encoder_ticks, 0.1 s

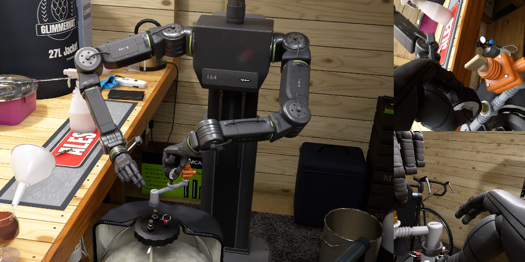R joints 70 65 -118 100 -96 -33 -160, 514 -220 909, 36 66 -66, 83 10 55, 58, tips 13 4 104, 20 74 105, 5 74 105, -8 34 55, -18 32 50. L joints 62 6 -70 70 95 -67 -86, 489 -132 944, 20 -28 -94, 65 76 -9, 14, tips 12 -26 103, 19 -52 105, 4 -52 105, -9 -36 47, -18 -35 43. Torso joints 779. Camera 1878 141 1762, -89 -13 -43, -16 99 3
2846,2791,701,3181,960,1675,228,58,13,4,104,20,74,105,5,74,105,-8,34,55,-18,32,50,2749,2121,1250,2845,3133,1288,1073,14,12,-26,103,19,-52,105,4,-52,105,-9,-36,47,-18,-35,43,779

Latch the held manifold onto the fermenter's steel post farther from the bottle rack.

2846,2791,701,3181,960,1675,228,58,13,4,104,20,74,105,5,74,105,-8,34,55,-18,33,50,2754,2110,1244,2827,3130,1280,1079,0,16,-61,83,17,-32,95,4,-33,94,-9,-36,47,-18,-34,43,779
